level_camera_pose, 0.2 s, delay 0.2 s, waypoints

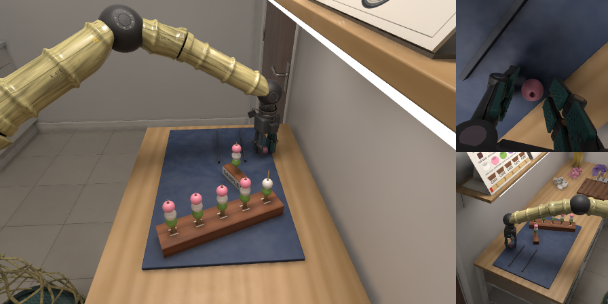R 142 610 852, 0 100 0, 87 0 50, 46. Base. Camera 647, 0 59 80, 100 0 0
R536652463500600500587500550046 B500500500

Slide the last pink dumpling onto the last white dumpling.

R536652463501600499586500551018
